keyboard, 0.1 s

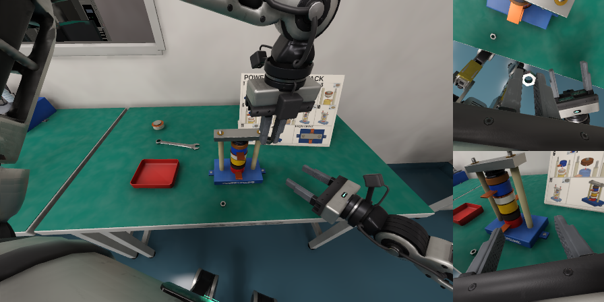R 205 356 246, -60 18 78, 79 0 61, 68. L 95 220 255, 1 100 1, 99 -1 15, 16. Base. Head 17 46. Camera 491, 0 72 70, 100 0 0

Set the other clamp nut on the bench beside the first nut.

L> a8 f1 s23 e11 x16
